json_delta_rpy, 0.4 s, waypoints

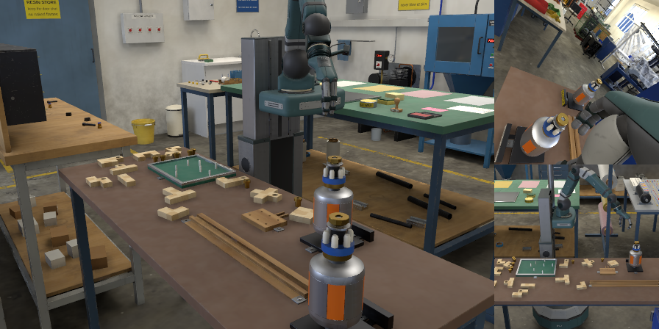R 539 -297 344, 0 0 -100, 83 -55 0, 50, tips 15 14 125, 21 79 125, 4 80 125. Base. Camera 1438 -1166 569, -79 54 -29, 56 83 -2

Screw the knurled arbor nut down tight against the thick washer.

{"done": true}
